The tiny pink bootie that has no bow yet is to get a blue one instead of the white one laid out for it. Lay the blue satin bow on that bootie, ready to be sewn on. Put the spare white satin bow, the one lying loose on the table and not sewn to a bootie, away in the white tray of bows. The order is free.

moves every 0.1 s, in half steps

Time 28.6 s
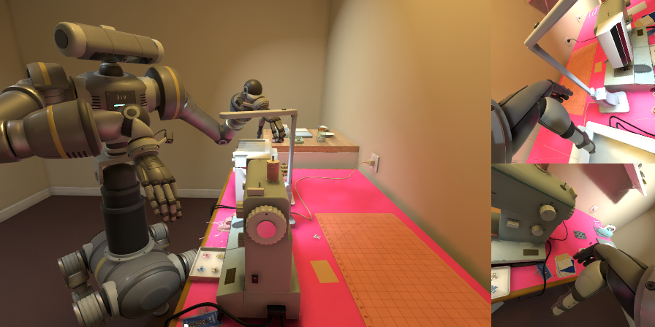C517 R456565380500600500567500425081t513490603i518589604m503590605r489590602l476588586e366527366 L518552499500600500433500575081t513510603i518411604m503411605r489410602l476412586e469560562

hold
R500496500 L500502500
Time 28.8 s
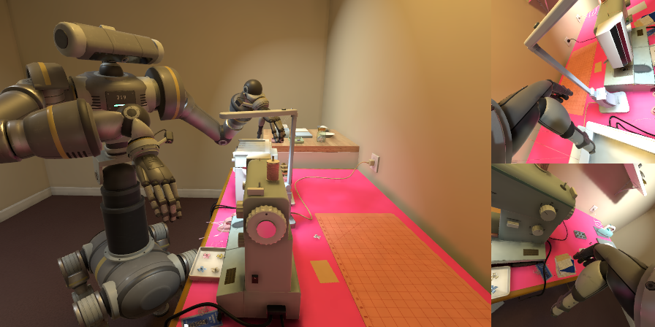C517 R456565380500600500567500425081t513490603i518589604m503590605r489590602l476588586e366527366 L518552499500600500433500575081t513510603i518411604m503411605r489410602l476412586e469560562

R500490500e498488502 Le496496501
R500482500e495476507 L500502500e490492504
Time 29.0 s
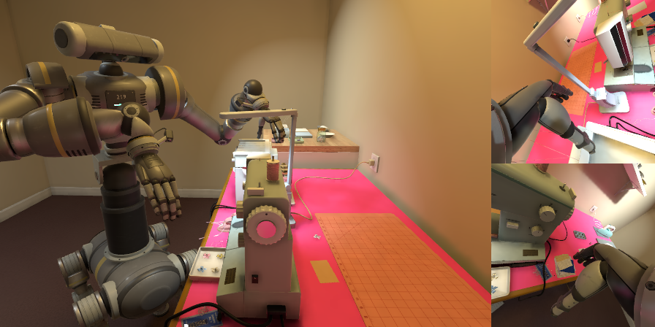C517 R456564380500600500567500425081t513490603i518589604m503590605r489590602l476588586e366526366 L518552498500600500434500575081t513510603i518411604m503411605r489410602l476412586e469560563

R498474502498500498500e494468511 Le487486504
R498470502e493464516 Le483484505
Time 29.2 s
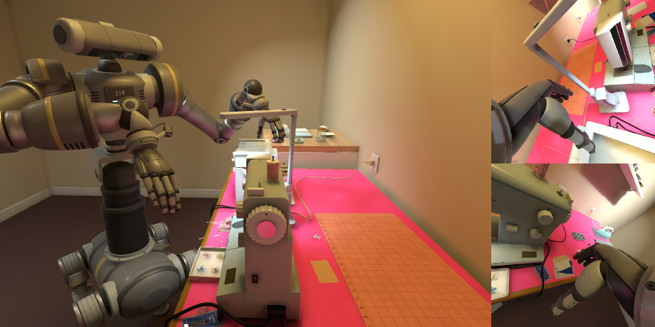C517 R455560380501600499567499425081t513490603i518589604m503590605r489590602l476588586e366523368 L518552499500600500433500575081t513510603i518411604m503411605r489410602l476412586e468559563

R500468500e493458517 Le481480505
R500466500e491454520 Le479478506
